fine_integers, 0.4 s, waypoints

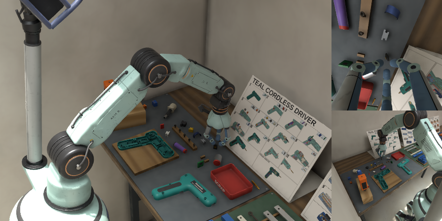R 566 11 50, 1 1 -100, 97 -22 1, 18, tips 0 -17 147, 15 9 147, -15 9 147. Base. Camera -339 -1124 1263, 41 69 -59, 86 -51 0
56605,1102,5013,-24544,-19570,-186,1814,0,-1688,14679,1484,858,14673,-1491,856,14674,0,0,0

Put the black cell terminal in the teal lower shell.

56271,1853,2620,-24852,-19125,-224,1872,0,-1745,14666,1491,818,14680,-1496,817,14680,2,10,2
